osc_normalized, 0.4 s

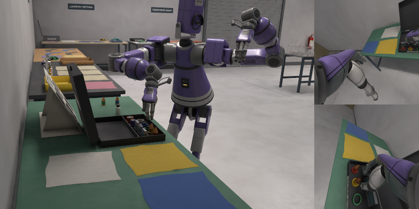R 546 2 94, 1 0 -100, 98 21 1, 30, tips 15 25 124, 23 69 125, 6 70 126, -10 40 66. L 351 364 383, 0 0 -100, -100 0 0, 96, tips 15 12 123, 21 -106 124, 4 -106 125, -13 -107 122. Base. Camera 1854 599 556, -88 -38 -27, -41 91 3

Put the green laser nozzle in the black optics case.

[-0.236, -0.303, 0.055, 0.000, 0.000, 0.000, 0.39, 0.000, 0.000, 0.000, 0.000, 0.000, 0.000, 0.000, 0.000, 0.000, 0.000, 0.000, 0.000, 0.000, 0.000, 0.000, 0.000, 0.000, 0.000, -1.00, 0.000, 0.000, 0.000, 0.000, 0.000, 0.000, 0.000, 0.000, 0.000, 0.000, 0.000, 0.000, 0.000, 0.000, 0.000]
